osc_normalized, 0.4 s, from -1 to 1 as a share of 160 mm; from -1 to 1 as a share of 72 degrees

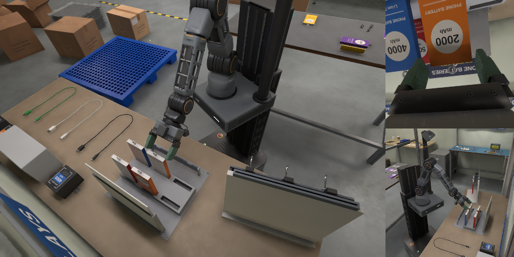R 512 223 164, 75 33 -57, -40 91 0, 86. Base. Camera 596 670 786, -29 -57 -77, -84 53 -7

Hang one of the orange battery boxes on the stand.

[0.088, 0.036, -0.033, -0.002, 0.003, 0.000, -0.84, 0.000, 0.000, 0.000]
